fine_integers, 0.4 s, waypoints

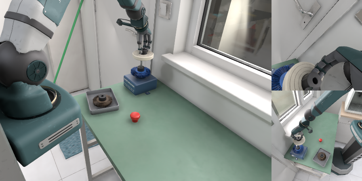R 674 82 245, -1 0 -100, 99 11 -1, 30, tips 15 24 124, 21 69 125, 4 68 125. Camera -122 -455 625, 68 49 -55, 60 -80 3
67380,8201,24542,-20923,-23384,110,2964,1471,2419,12419,2095,6916,12529,427,6848,12522

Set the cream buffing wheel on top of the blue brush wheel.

69940,11017,23900,-20593,-23729,57,1477,1713,5320,11421,1995,4916,11929,490,5815,12185
